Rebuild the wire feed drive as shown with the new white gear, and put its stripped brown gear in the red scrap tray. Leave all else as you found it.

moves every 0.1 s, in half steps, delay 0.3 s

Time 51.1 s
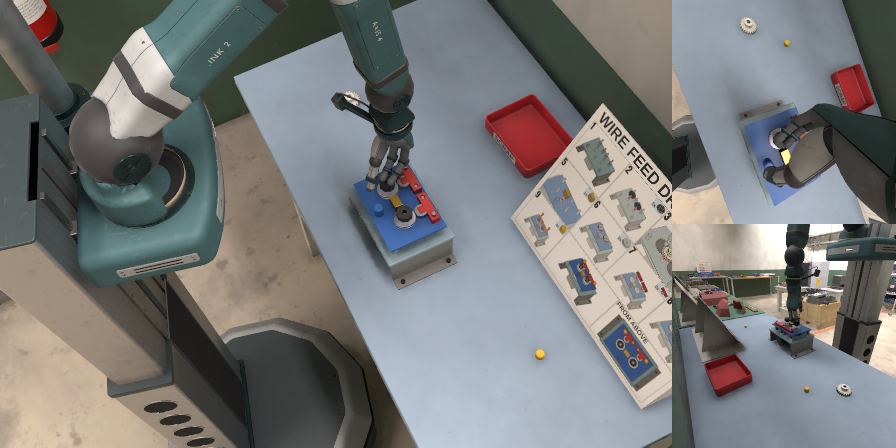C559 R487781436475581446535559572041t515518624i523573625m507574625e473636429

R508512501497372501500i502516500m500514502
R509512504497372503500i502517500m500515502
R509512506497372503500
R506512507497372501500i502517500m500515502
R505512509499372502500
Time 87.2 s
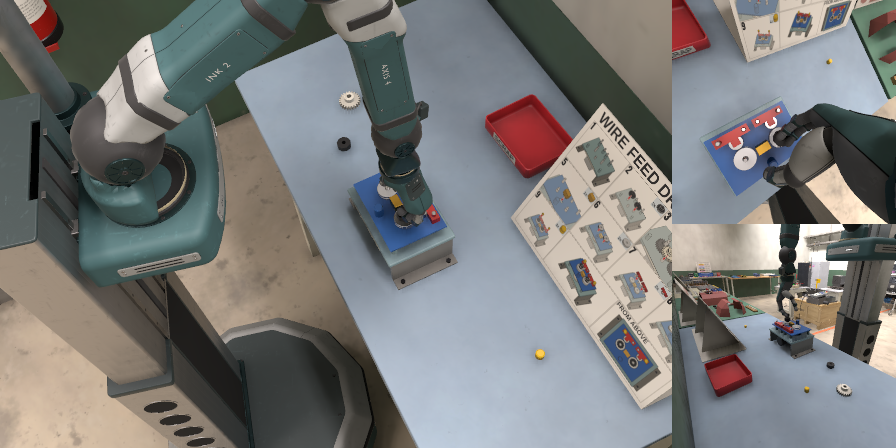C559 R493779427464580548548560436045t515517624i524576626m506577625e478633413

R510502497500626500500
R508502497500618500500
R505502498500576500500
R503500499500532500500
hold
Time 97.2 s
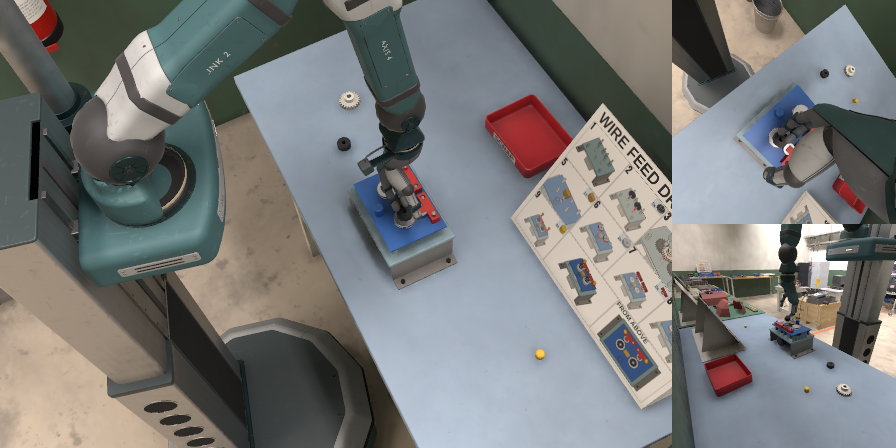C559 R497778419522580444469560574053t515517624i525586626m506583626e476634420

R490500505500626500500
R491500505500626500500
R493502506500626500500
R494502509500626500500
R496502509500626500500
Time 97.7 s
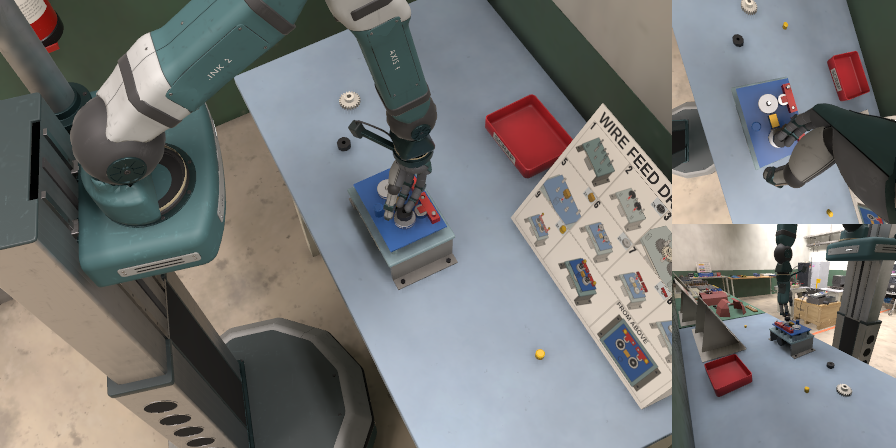C559 R493778420460580455552561560045t515517624i524577626m506577625e478634416

R501500509501626498500
R503500510500626500500
R505500510500626500500
R505502509500626500500
R506502507500626500500
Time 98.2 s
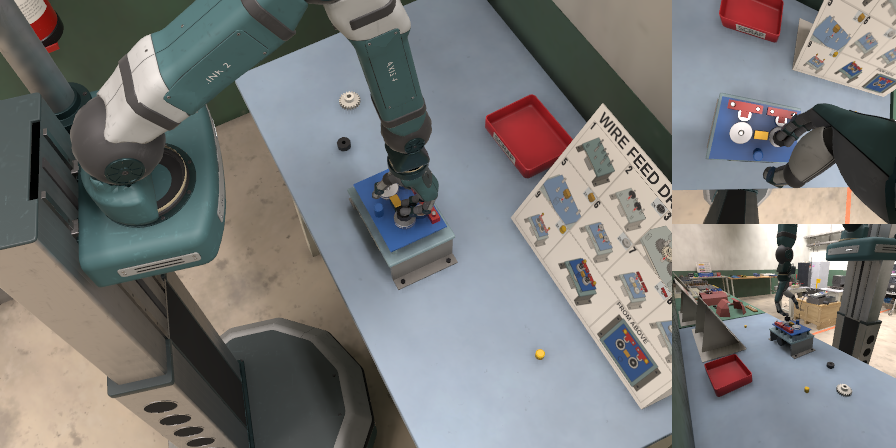C559 R491778425442580516577560479045t515517624i524577626m506577625e478633413

R509502506500626500500
R509502504500626500500
R511502500500626500500
R510504497500626500500
R508504497500618500500
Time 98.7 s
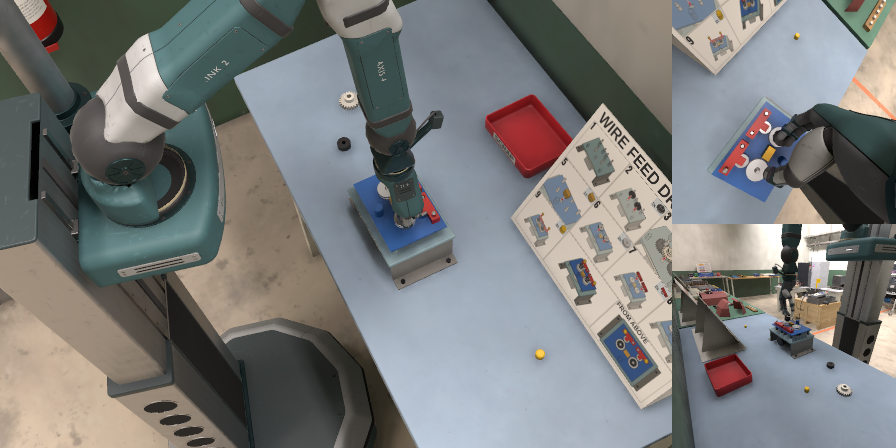C559 R495779428488580559515560422045t515517624i524577626m506577625e478633414

R505502498500578500500
R503500499500532500500
hold
hold
R501510498
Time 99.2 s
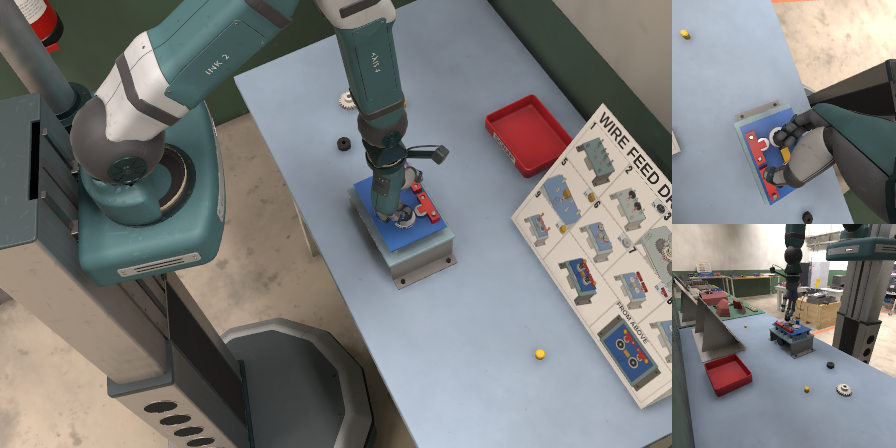C559 R499779427539580546448560439045t515517624i524577626m506577625e476633418

R500520500500492500500
R497518501500450500500
R496512505500404500500
R495510507500378500500i500505501m501504502
R493508508500372500500i500507501m501506502
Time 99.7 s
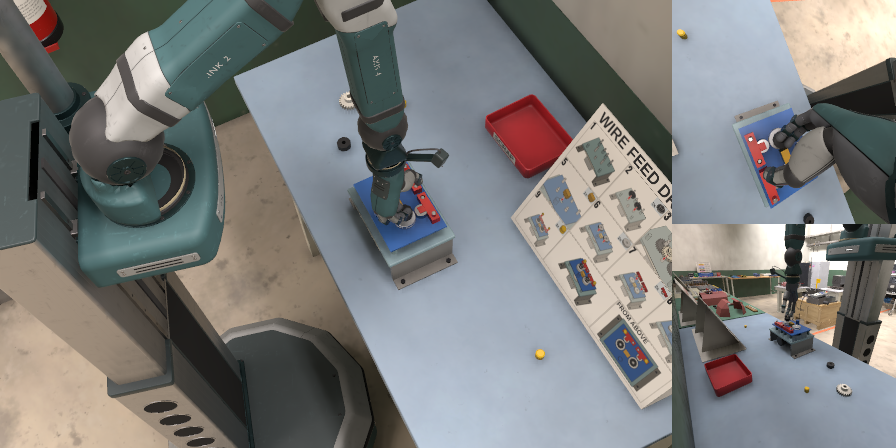C559 R498781427533580550456560433040t515517624i524572625m506573624e478634417

R491508505501372498500i500508501m501507502
R490508503501372498500i500508501m501507502
R489510500500372500500i501508501m501508502
R490510498500372500500i501508501
R491510494500372500500i501509501m501509502
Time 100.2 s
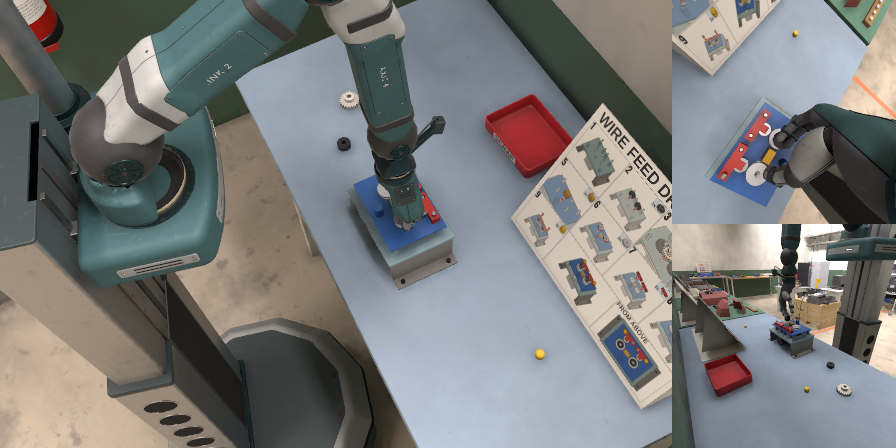C559 R494781427471580553539560430041t515517624i523573625m506573624e479635413

R494510493500372500500
R497510492500372500500i501510502m501510502
R497510490499372502500m501511502
R499510491499372502500i502511501
R501510492499372502500i502512501m501512502
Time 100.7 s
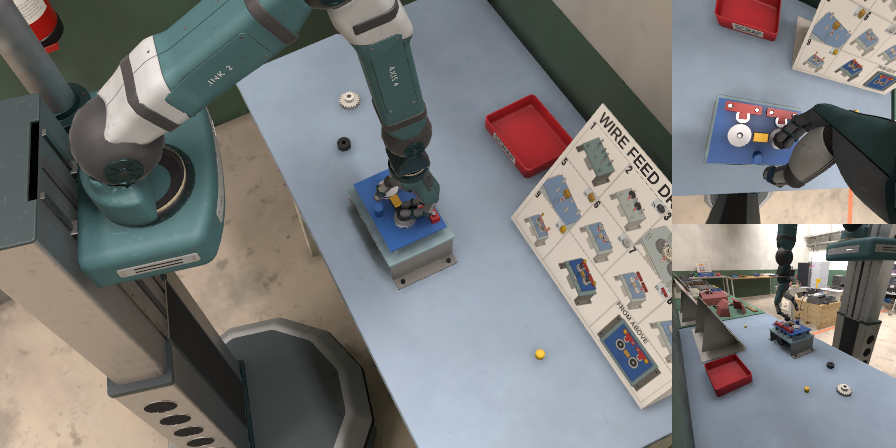C559 R492781423440580497580560504041t515517624i523573625m506573625e480636413

R504510491499372502500i502513501
R505510493499372502500
R509510495499372502500i502513501m501512502
R508510497499372504500i502514501m501513502
R509510499499372504500i502514501m501513503
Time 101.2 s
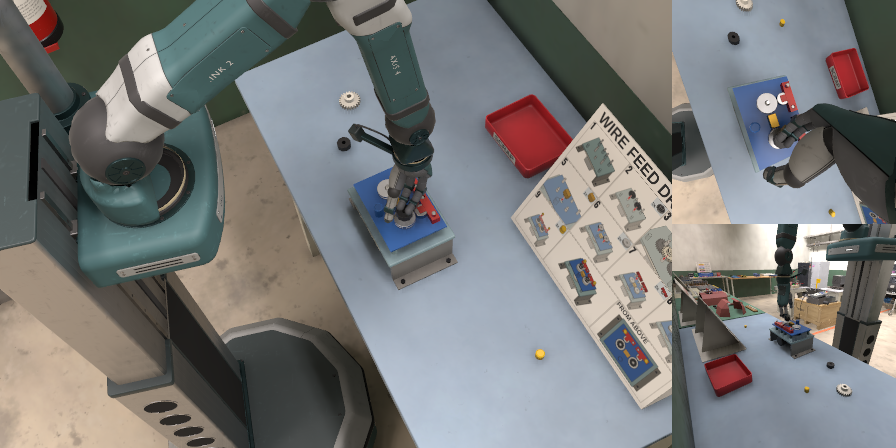C559 R494780420471580448541560569042t515517624i523574625m507574625e479636416

R508510501499372502500i502515501
R507510503499372502500
R507512505499372502500i502515501m500513502
R506512507499372502500m500513502
R503510508499380502500
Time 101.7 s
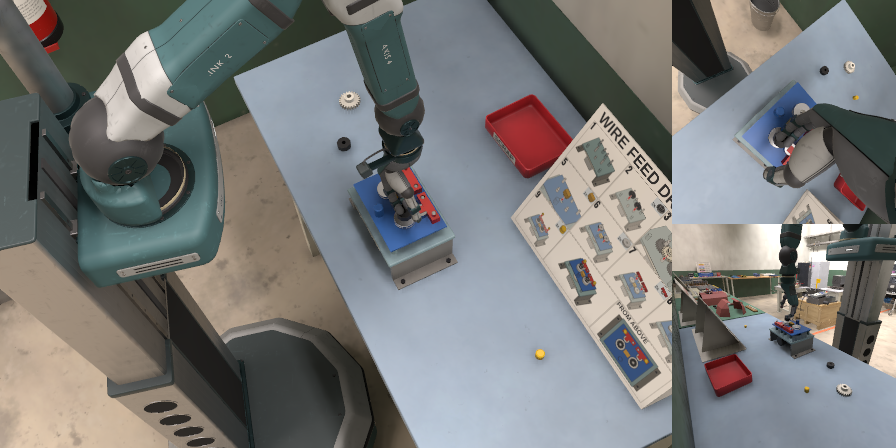C559 R499780420539580454449560561043t515517624i524575625m507575625e477635420

R502500505499422502500m500513502
R501490503499474502500i502515500
R497490497500542500500
R495494491500592500500i501508499m500506500
R495500490500620500500i500503500m500501500
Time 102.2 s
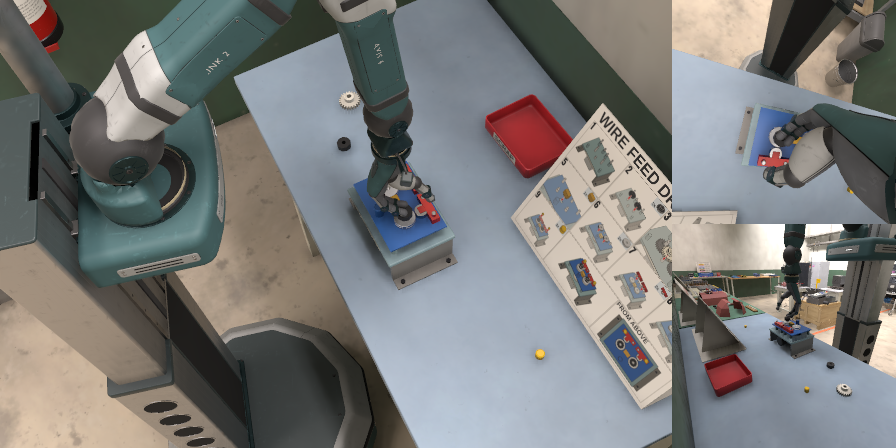C559 R501779423560580494420560507047t515517624i524579626m506580627e476634420

R497502492500626500500i500499500m500494499
R494502493500628500500i499496500m500490498
R491500494500626500500i499495500m500491498
R490500498500626500500i499493500
R491500501500626500500i499493500
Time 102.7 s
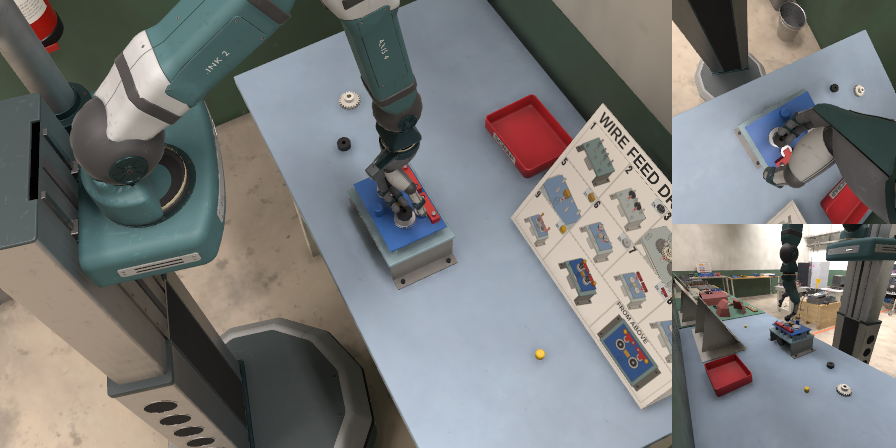C559 R498778419529580447461560570052t515517624i525586626m507582626e476633420

R491500501500626500500
R490500503500626500500i500497499
R491500505500626500500
R493500508500626500500i500499500
R496502509500626500500
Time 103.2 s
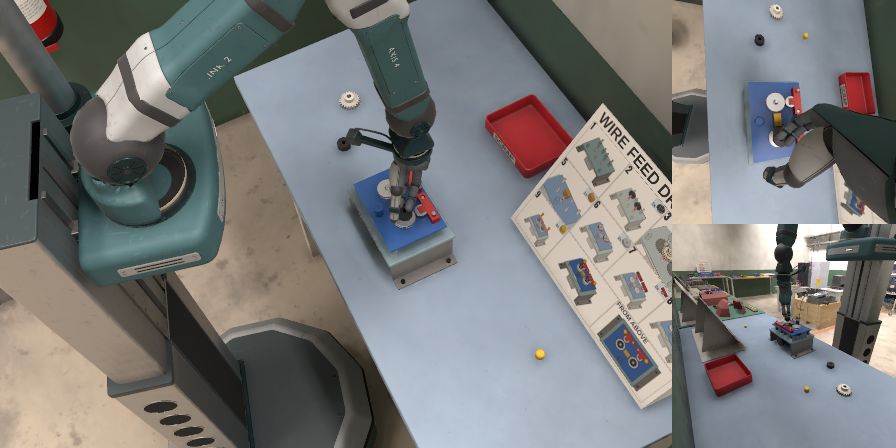C559 R493778420465580450545561566045t515517624i524577626m507577625e478634416

R498502510500628500500
R501502509501626498500
R501500509501626498500
R503500510500626500500
R505502509500626500500
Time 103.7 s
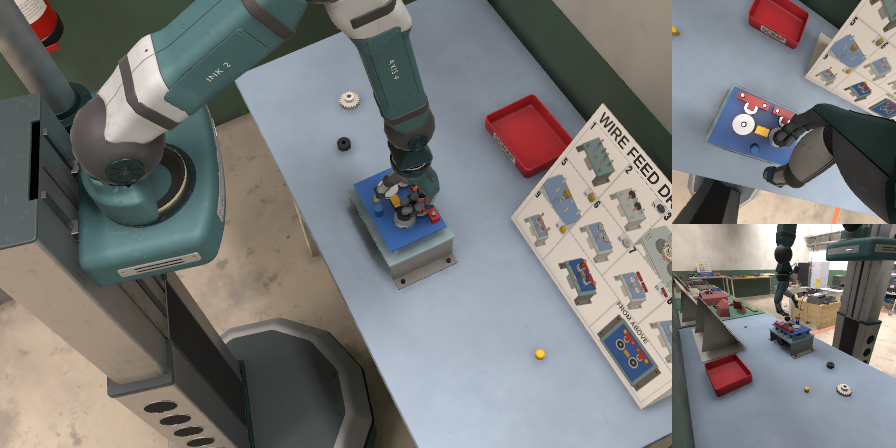C559 R491778424440580509579560488044t515517624i524576626m507577625e478633413

R508502507500626500500
R509502506500626500500
R509502504500626500500
R511502500500626500500
R510504497500626500500
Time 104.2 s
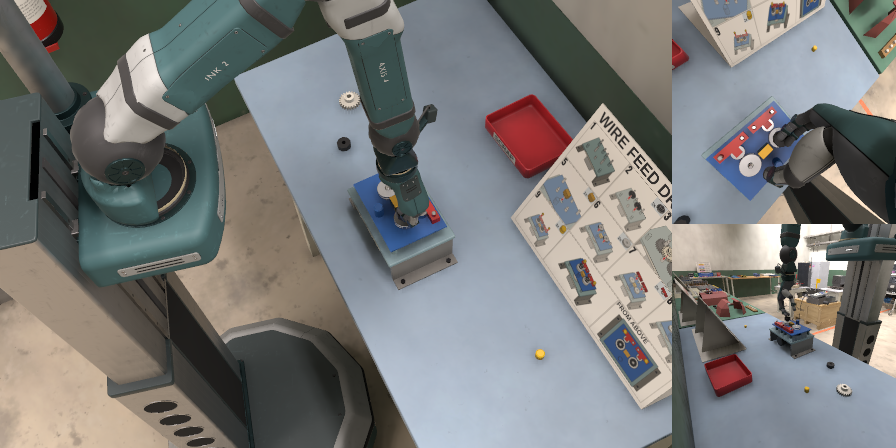C559 R494778428482580557524560424044t515517624i524576626m507577625e477632414

R508504497500618500500
R505502498500578500500
R503500499
hold
R501500498500500500500
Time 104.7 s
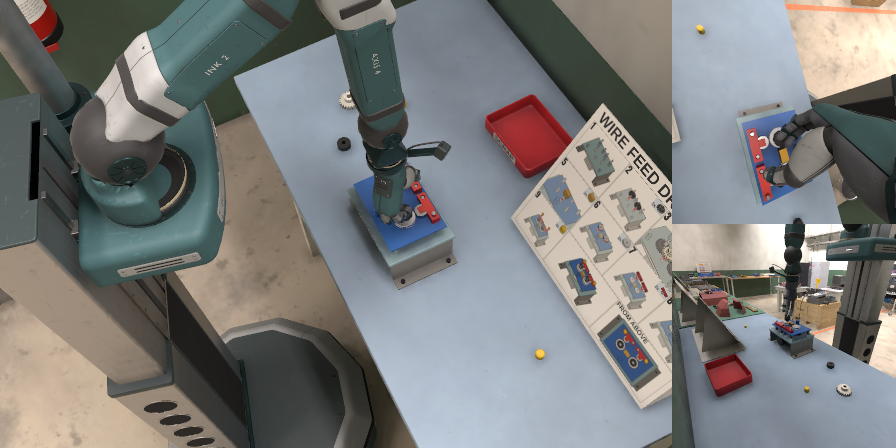C559 R499779427536580548452560436044t515517624i524576626m507577625e477633417

hold
R500502500
R500510500
R498520499500492500500
R496516500500452500500
R495512507500406500500i500503500
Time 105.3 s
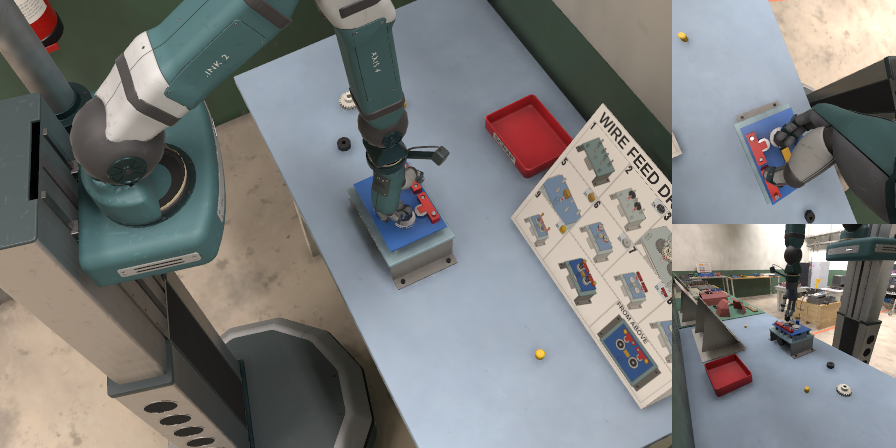C559 R499779427539580546448560439044t515517624i524576626m507577625e477633418

R493508508500378500500i500506501m500505502
R491508507500372500500i500507501m500506502
R490508505500372500500i500507501m500507502
R488508502500374500500i500508501m500507502
R489508500500374500500m500508502
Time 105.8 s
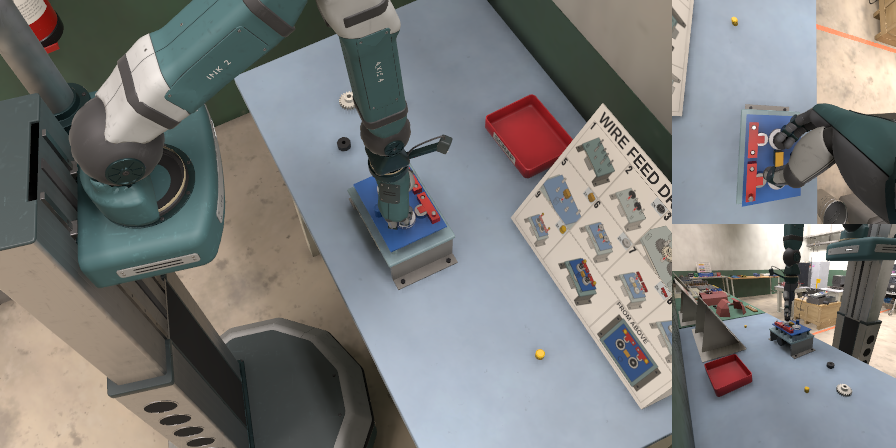C559 R497781427510580559487560421040t515517624i524572624m506572624e478634415

R489510496500372500500i500508502m501508503
R491510494500372500500i501509502m501509503
R492510493500372500500
R495510490500372500500i501510501m501510502
R497510490499372502500i501511501m501511502
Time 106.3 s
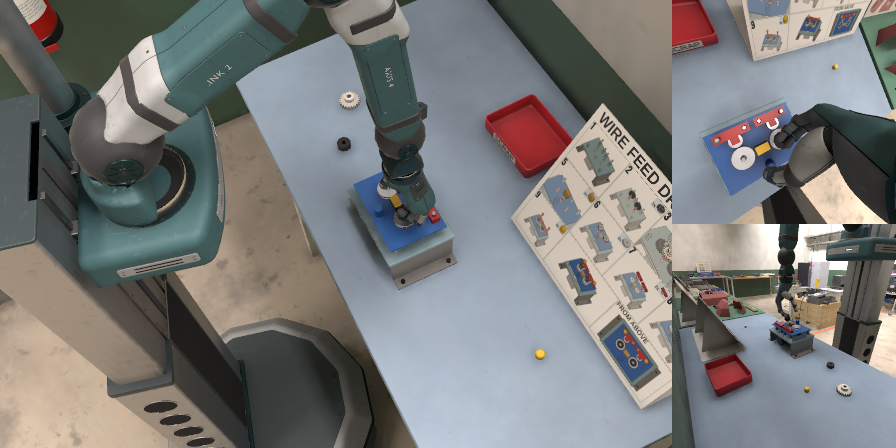C559 R493780426451580535565560453041t515517624i523573625m506573624e479635413

R499510491499372502500m501511502
R502510490499372502500i501512501m502512502
R504510491499372502500i501513501
R507510492499372502500i501513501m502513502
R509510495499372504500i501514501
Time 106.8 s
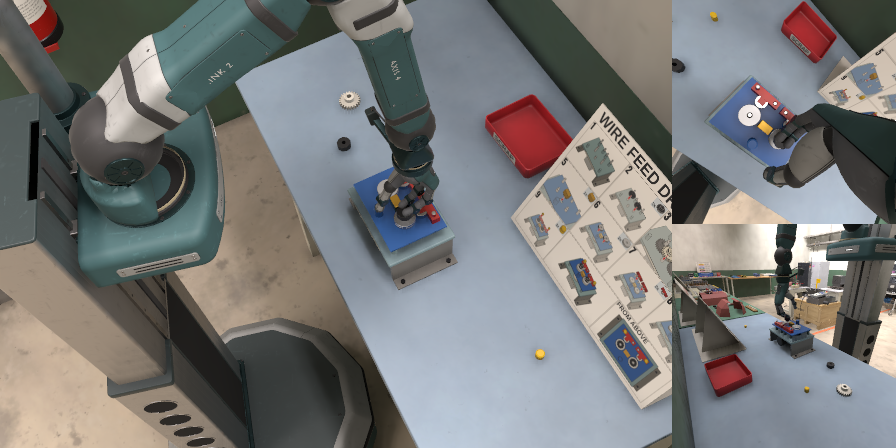C559 R492780422447580472571560538041t515517624i523573625m506573625e479636415

R510510497499372504500
R509512499499372502500i501514501m501513502
R508512501499372502500i501515501
R509512504499372502500m501514501
R509512506499372502500i501515500
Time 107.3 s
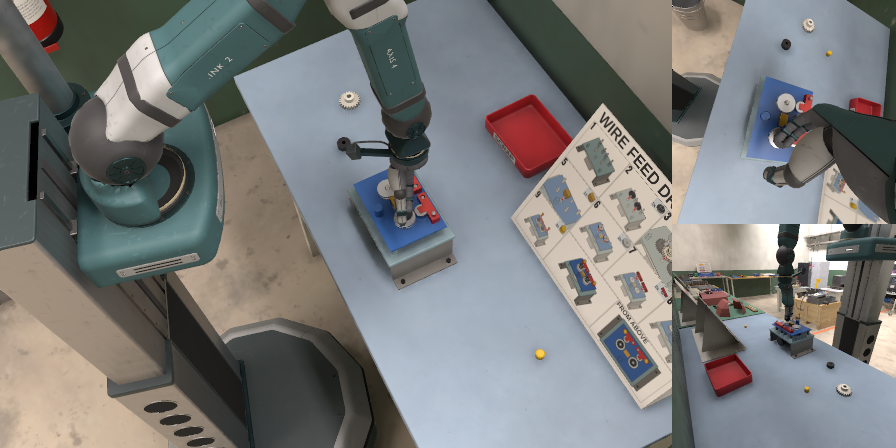C559 R496780419502580440498560580042t515517624i524574625m507575625e478636419

R508512507499372502500i501516500
R505510509499380502500m501513502
R504498506500420500500
R504490501501474498500
R501490498506538491500
